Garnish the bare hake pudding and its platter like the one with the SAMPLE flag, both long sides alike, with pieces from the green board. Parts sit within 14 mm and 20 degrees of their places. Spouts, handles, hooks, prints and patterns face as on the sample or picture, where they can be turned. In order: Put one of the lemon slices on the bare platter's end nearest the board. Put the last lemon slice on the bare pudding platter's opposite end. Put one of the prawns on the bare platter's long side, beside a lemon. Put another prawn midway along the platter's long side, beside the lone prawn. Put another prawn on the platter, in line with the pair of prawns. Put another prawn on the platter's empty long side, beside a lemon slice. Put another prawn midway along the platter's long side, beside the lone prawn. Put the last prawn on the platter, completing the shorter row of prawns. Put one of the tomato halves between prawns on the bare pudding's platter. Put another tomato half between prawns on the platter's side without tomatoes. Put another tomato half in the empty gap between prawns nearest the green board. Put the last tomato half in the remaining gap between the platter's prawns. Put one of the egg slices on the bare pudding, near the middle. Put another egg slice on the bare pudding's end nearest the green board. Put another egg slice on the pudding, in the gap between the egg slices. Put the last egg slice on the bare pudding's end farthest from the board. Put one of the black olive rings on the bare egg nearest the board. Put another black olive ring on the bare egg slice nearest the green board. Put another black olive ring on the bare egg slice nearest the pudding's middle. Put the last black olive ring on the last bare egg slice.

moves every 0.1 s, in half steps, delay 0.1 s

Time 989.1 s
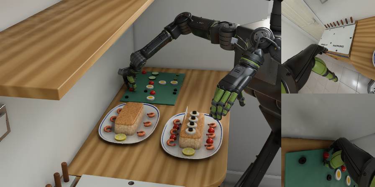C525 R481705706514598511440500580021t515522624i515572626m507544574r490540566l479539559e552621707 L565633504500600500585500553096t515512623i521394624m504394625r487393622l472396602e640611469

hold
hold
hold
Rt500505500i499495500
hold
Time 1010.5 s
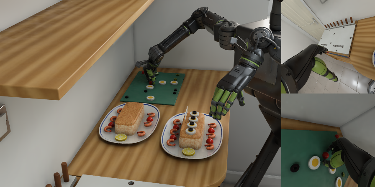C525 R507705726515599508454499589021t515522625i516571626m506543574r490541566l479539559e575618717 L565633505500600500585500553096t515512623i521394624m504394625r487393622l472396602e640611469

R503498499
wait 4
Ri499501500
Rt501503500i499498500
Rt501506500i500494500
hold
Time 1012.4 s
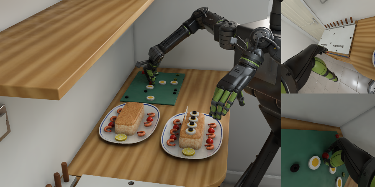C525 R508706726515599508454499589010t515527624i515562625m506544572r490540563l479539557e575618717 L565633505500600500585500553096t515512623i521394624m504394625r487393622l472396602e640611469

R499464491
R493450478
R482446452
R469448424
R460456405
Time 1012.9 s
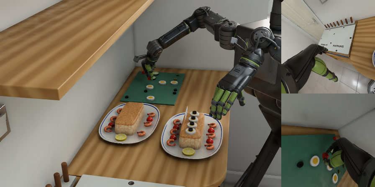C525 R505695719515599508454499589011t515527624i515562625m506544571r490540563l479539557e577617718 L565633505500600500585500553096t515512623i521394624m504394625r487393622l472396602e640611469

R457462402
R457470400500502500500
R456476397
R457482395
R459488396
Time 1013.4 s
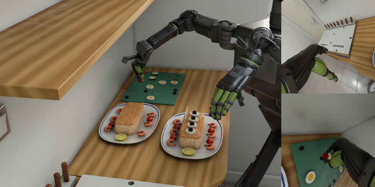C525 R492687692515599508455499589011t515527624i515562625m506544571r490540563l479539557e558619711 L564633505500600500585500553096t515512623i521394624m504394625r487393622l472396602e640611469

R459492396
R458496398500502500500
R458498398e419500426
R459498396
R456498397
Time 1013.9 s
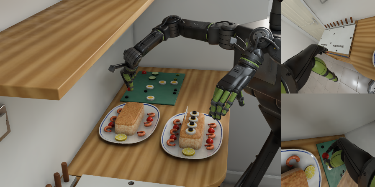C525 R480686664515598508456499590011t515527624i515562625m506544571r490540563l479539557e536621695 L564633505500600500585500553096t515512623i521394624m504394625r487393622l472396602e640611469

R458504398
R462506404
R469508415
R476510435
R482508452
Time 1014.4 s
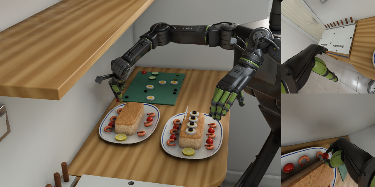C525 R469688639516598508456499590011t515527624i515562625m506544571r490540563l479539557e521623671 L564633504500600500585500553096t515512623i521394624m504394625r487393622l472396602e640611469

R489502472
hold
hold
hold
R502498501500502500500
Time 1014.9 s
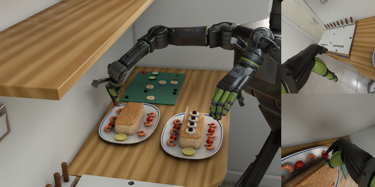C525 R466688634515598508456499590011t515527624i515562625m506544571r490540563l479539557e519624664 L565633505500600500585500553096t515512623i521394624m504394625r487393622l472396602e640610469

R502504501
R502522507
R499544513e500512496
R500558511
R503558503
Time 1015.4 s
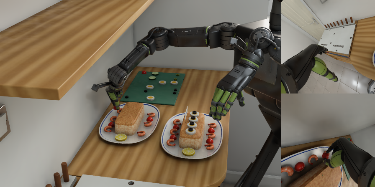C525 R466695635516598508457499590011t515527624i515562625m506544571r490540563l479539557e519626664 L565633504500600500585500553096t515512623i521394624m504394625r487393622l472396602e640611469

R504544501
R503524499
R503512499
R502504501
R502500501
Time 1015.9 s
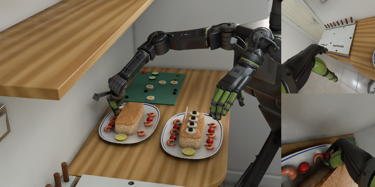C525 R466705636516598508456499590011t515527624i515562625m506544571r490540563l479539557e519630662 L564633504500600500585500553096t515512623i521394624m504394625r487393622l472396602e640611469

hold
hold
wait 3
R504496501
hold
hold
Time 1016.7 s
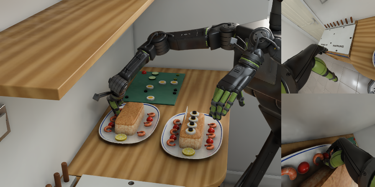C525 R466705636515598508456499590011t515527624i515562625m506544571r490540563l479539557e519630662 L564633504500600500585500553096t515512623i521394624m504394625r487393622l472396602e640611469

Rt501504500i500498500m500500499r500500499l500501499
Rt500502500i500499500
Rt500499500i500500499m500500501r500500501l500500501
Rt500497500i500502500m500500501r500500501l500499501
Rt500496500i500504500
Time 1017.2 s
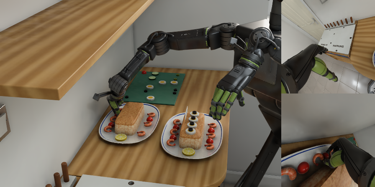C525 R466705636515598508457499590012t515526625i515563625m506544571r490540563l478539557e519630662 L564633504500600500585500553096t515512623i521394624m504394625r487393622l472396602e640611469

hold
Rt500499500i500504500m500500501r500500501l500500501
Rt500501500r500500502
Rm500500502l501500502
R501486503
R502470505
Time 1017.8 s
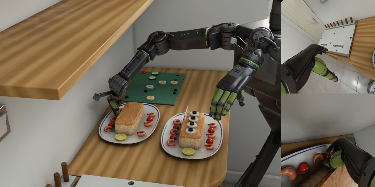C525 R466705636515598508457499590016t515524625i515568625m506544573r490540565l478539559e519630662 L565633505500600500585500553096t515512623i521394624m504394625r487393622l472396602e640611469

R507458522500494500500
R514456548500486500500
R520460574500482500500
R525468591500478500500
R524474599500476500500
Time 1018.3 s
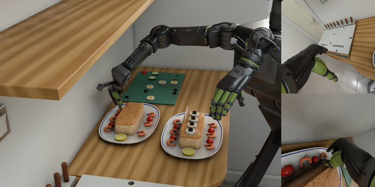C525 R469696645515598510449499586016t515525625i515568625m506544574r490540566l479539560e523625675 L565633504500600500585500553096t515512623i521394624m504394625r487393622l472396602e640611469

R526476600500476500500
R526478600500476500500
R526482600500476500500 L503498499
R526486600501478498500
R527488601501478498500
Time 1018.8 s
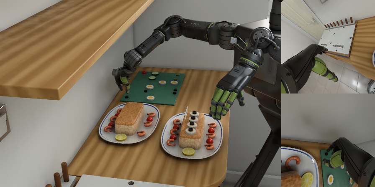C525 R475690673512599513431499572016t515525625i515568625m506544574r490540566l479539560e541621699 L564633505500600500585500553096t515512623i521394624m504394625r487393622l472396602e640611469

R527488601500476500500
R527490601499476502500e589496552 Le500498500
R527494603500476500500
R526496600498476499500
R527496603500476500500
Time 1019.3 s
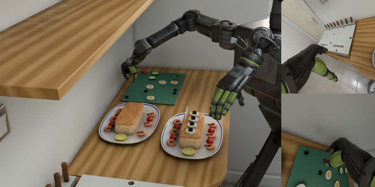C525 R482688700509598515417499555016t515525625i515568625m506544574r490540566l479539560e564619714 L565633505500600500585500553096t515512623i521394624m504394625r487393622l472396602e640610469

R527496603500476500500
R527496601500476500500
R526496600500476500500e550498511
R526496600500476500500
R527500603500476500500
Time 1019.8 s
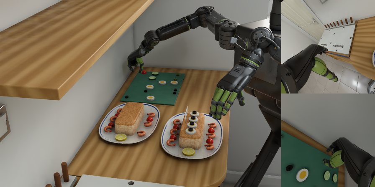C525 R489688728506598516406500535016t515525625i515568625m506544574r490540566l479539560e581617718 L565633505500600500585500553096t515512623i521394624m504394625r487393622l472396602e640610469

R526508600500476500500
R524520597502476501500e507526503
R522532586502478501500
R519540572500480500500
R514536553500482500500
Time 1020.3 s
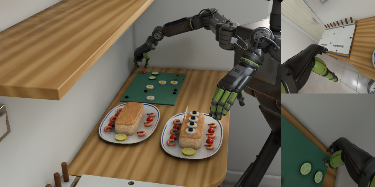C525 R495693755502598517401500515016t515525625i515568625m506544574r490540566l479539560e585621719 L565633505500600500585500553096t515512623i521394624m504394625r487393622l472396602e640611469

R509528533502486501500
R506514517502492501500
R504504506
hold
hold
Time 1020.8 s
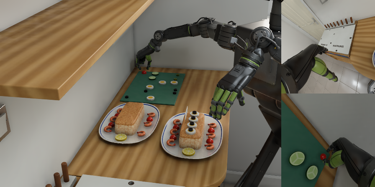C525 R498700764500599517400499505016t515525625i515568625m506544574r490540566l479539560e582631718 L565633505500600500585500553096t515512623i521394624m504394625r487393622l472396602e640611469

hold
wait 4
Rt500497500i499504500
R500500500
R500504504i500503500
R500506506i500501500
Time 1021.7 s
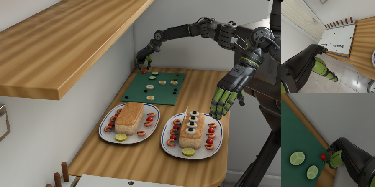C525 R497700764500598518400499505019t515523625i515571625m506544574r490540566l479539560e582631718 L565633505500600500585500553096t515512623i521394624m504394625r487393622l472396602e640611469

R502506505
R501506503
R502508501
R501508498
R501508498
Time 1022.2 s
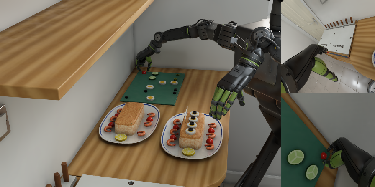C525 R497703765500598517400499505021t515522625i515572625m506544574r490540566l479539560e580633717 L565633505500600500585500553096t515512623i521394624m504394625r487393622l472396602e640611469

R501508498
R501508498
R503508499
R501508498
R503496499
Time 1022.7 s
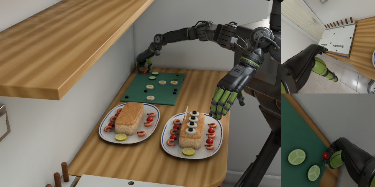C525 R497706765500598517400499505021t515522625i515571625m506544574r490540566l479539560e580635717 L565633505500600500585500553096t515512623i521394624m504394625r487393622l472396602e640611469

hold
R500498500
hold
hold
hold
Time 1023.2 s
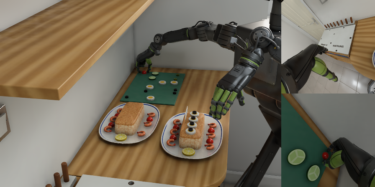C525 R497706765500598517400499505021t515521625i515571625m506544574r490540566l479539560e580635717 L565633505500600500585500553096t515512623i521394624m504394625r487393622l472396602e640611469

Rt500506500i500495500
hold
Rt500506500i500495500
Rt500505500i500495500
Rt500505500i500495500
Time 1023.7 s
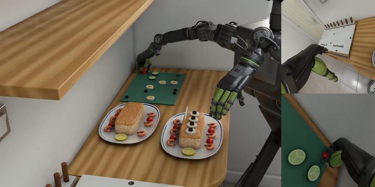C525 R497706765500598517400499505013t515527625i515567626m506544574r490540566l479539560e580635717 L565633505500600500585500553096t515512623i521394624m504394625r487393622l472396602e640611469

Rt500505500i500494500
Rt500502499i500497499
Rt501503499i501497499m500500499r500500499l500500499
Rm500500498r500500498l500501498
Rm500500497
R501494498t500503499r500500498l500501498
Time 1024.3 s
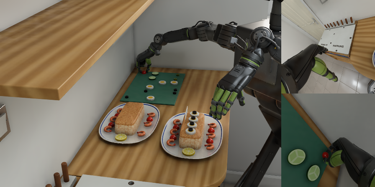C525 R497706765500598517400499505010t515529625i515565626m506544573r490540564l479539558e580635717 L565633505500600500585500553096t515512623i521394624m504394625r487393622l472396602e640611469

R501486496
R501472492501498498500
R504456480501490498500
R503450458500482500500
R503458431498472499500
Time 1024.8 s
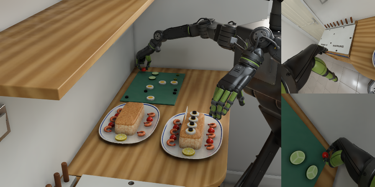C525 R497699762500598518400500500010t515529624i516565626m506544571r490540563l479540557e582631718 L565633505500600500585500553096t515512623i521394624m504394625r487393622l472396602e640611469

R503466409498466499500
R504470401500462500500
R505472399498462499500
R504476396498462499500
R504478396498462499500
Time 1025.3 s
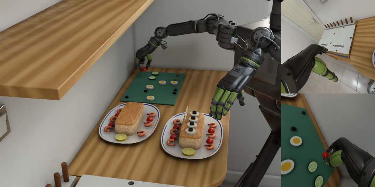C525 R498691738494598517405500468010t515529624i516565626m506544571r490540563l479540557e592627719 L565633505500600500585500553096t515512623i521394624m504394625r487393622l472396602e640611469

R506480397498462499500
R506484397498462499500
R504486396498462499500
R503488398498462499500
R503492398498462499500
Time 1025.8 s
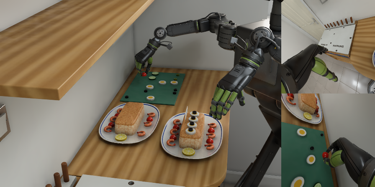C525 R498686710489598514423500437010t515529624i516565626m506544571r490540563l479540557e594626719 L565633505500600500585500553096t515512623i521394624m504394625r487393622l472396602e640611469

R504494396498462499500
R504494396498462499500
R504494396498462499500
R506496397498462499500e461506496
R506498397497462501500
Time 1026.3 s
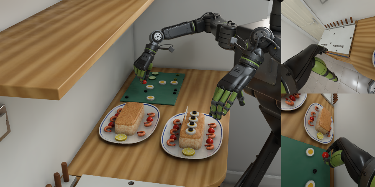C525 R498685682485599509450500414010t515529624i516565626m506544571r490540563l479540557e587625719 L565633505500600500585500553096t515512623i521394624m504394625r487393622l472396602e640611469

R504498396499464502500
R504498396500464500500
R504498396498462499500
R506498397498462499500
R505498399500462500500
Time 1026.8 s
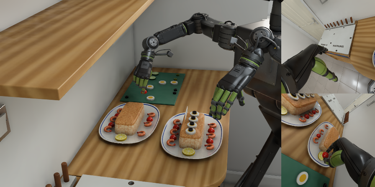C525 R499685654483599503483500401010t515529624i516565626m506544571r490540563l479540557e572624716 L565633505500600500585500553096t515512623i521394624m504394625r487393622l472396602e640611469

R505498399500462500500
R506498397498462499500
R506500397498464499500
R505502399500464500500
R505504403500464500500
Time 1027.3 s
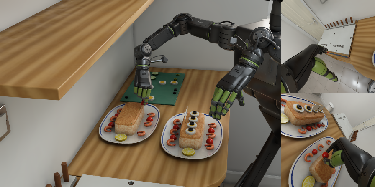C525 R499686626484599497518500402010t515529624i516565626m506544571r490540563l479540557e550621706 L564633505500600500585500553096t515512623i521394624m504394625r487393622l472396602e640611469

R504506412497466501500e429484434 Le500502500
R504508429497472501500
R503506448499480502500
R504506467500488500500
R504500484
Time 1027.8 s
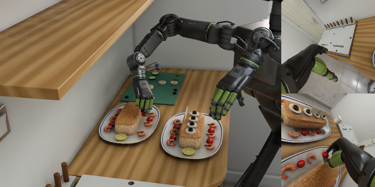C525 R499688606485599493543500410010t515529624i516565626m506544571r490540563l479540557e533618691 L564633504500600500585500553096t515512623i521394624m504394625r487393622l472396602e640611469

hold
hold
hold
hold
R494520489500504500500
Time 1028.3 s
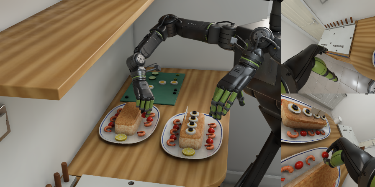C525 R499688605485599492544499410010t515529624i516565626m506544571r490540563l479540557e532618689 L565633505500600500585500553096t515512623i521394624m504394625r487393622l472396602e640611469

R486544480500506500500
R491560486500504500500
R500560496
R504544501
R504526501
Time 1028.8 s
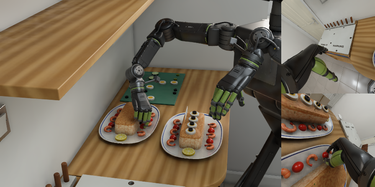C525 R497702602485599493541499409010t515529624i516565626m506544571r490540563l479540557e528622684 L564633504500600500585500553096t515512623i521394624m504394625r487393622l472396602e640611469

R502512501
R503506499
R503502499
hold
hold
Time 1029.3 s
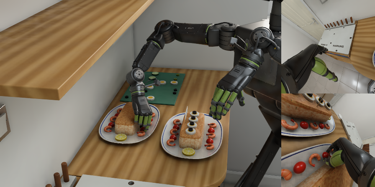C525 R497705602485599492541499409010t515529624i516565626m506544571r490540563l479540557e527624683 L565633505500600500585500553096t515512623i521394624m504394625r487393622l472396602e640611469

hold
hold
hold
R504496501
hold
hold
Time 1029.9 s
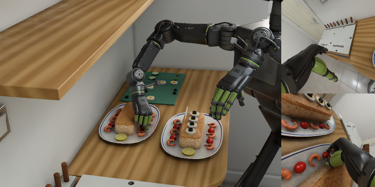C525 R497705603485599492541499409010t515529624i516565626m506544571r490540563l479540557e528624683 L565633505500600500585500553096t515512623i521394624m504394625r487393622l472396602e640611469

R502498501
hold
Rt501501500i500499500
Rt500501500i500499500
Rt500498500i500502500
Rt500496500i500504500
hold
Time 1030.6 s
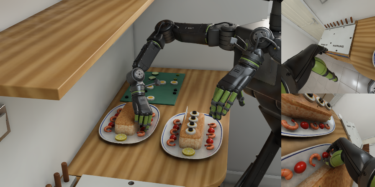C525 R497705603485599492541499409011t515528624i516566626m506544571r490540563l479540557e528624683 L565633505500600500585500553096t515512623i521394624m504394625r487393622l472396602e640611469

Rm500500501r500500501l500500501
Rm500500502r500500502
Rl500500502
R502488501m500500502r500500502
R502472501
R503454508500502500500l500499501
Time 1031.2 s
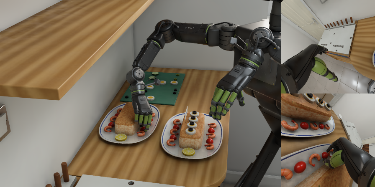C525 R497703603485599492541499409016t515525624i516569626m506544573r490540565l478540559e528623684 L564633505500600500585500553096t515512623i521394624m504394625r487393622l472396602e640611469

R504438523501506498500m500500501e517476528
R503446525501508498500
R503472514
hold
R501498498
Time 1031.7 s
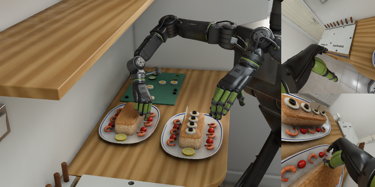C525 R498693607485599493537499407016t515525624i516569626m506544574r490540566l478539559e532619689 L565633505500600500585500553096t515512623i521394624m504394625r487393622l472396602e640611469

hold
hold
R503480503t500494500i500505500
R503464510t500489500i500510500
R505462532501506498500
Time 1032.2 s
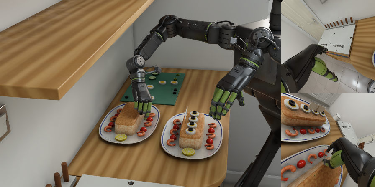C525 R498690607485599493537499407020t515523624i516572626m506544574r490540566l478539559e532619690 L564633505500600500585500553096t515512623i521394624m504394625r487393622l472396602e640611469

R508468561501512496500t500493500
R510480585502514494500
R512492597503516493500
R512498601503516493500i499501500
R512498601502516494500
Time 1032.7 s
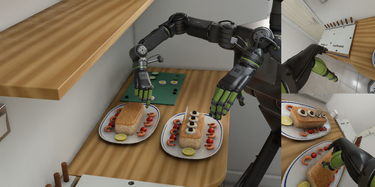C525 R500685627489599496526499403032t515514624i516579626m506544574r490540566l478539559e544620702 L565633505500600500585500553096t515512623i521394624m504394625r487393622l472396602e640611469

R511496603502516494500e570516542
R511498603502516494500e567520537
R512502601502516494500e561516530
R513508599503516493500e555512524
R512522597503516493500e547510518
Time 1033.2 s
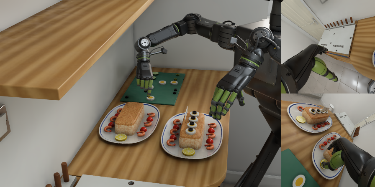C525 R503686655494600498511499401033t515514624i515580626m506544574r490540566l478539559e563624713 L565633505500600500585500553096t515512623i521394624m504394625r487393622l472396602e640611469

R510536590502516494500e538510513
R509546576502514494500
R507546559501512496500
R507540542501510496500
R504528527501506498500
